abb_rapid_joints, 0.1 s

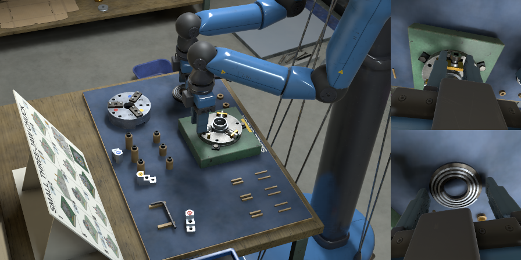R joints -2 -11 104 0 -93 12, 364 -207 36, 0 0 -100, -18 -98 0, 94. L joints -30 5 98 0 -103 30, 413 20 95, -1 0 -100, 0 -100 0, 29. Torso joints 828. Base. Camera 933 1249 1250, -29 -69 -66, -93 35 4
T_ROB_R: MoveAbsJ [-1.9,-11.3,104.3,-0.1,-93.1,12.4], vmax, fine, tool0;
T_ROB_R: g_MoveTo 94.0;
T_ROB_L: MoveAbsJ [-30.3,5.1,97.8,0.2,-103.0,30.3], vmax, fine, tool0;
T_ROB_L: g_MoveTo 29.1;
Set_torso [828.3];
Set_base [0.0,0.0,0.0];

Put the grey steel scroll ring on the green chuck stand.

T_ROB_R: MoveAbsJ [-2.0,-11.3,103.3,-0.1,-92.1,12.5], vmax, fine, tool0;
T_ROB_L: MoveAbsJ [-30.4,5.0,97.5,0.2,-102.6,30.4], vmax, fine, tool0;
T_ROB_L: g_MoveTo 0.1;
Set_base [0.0,0.1,0.0];
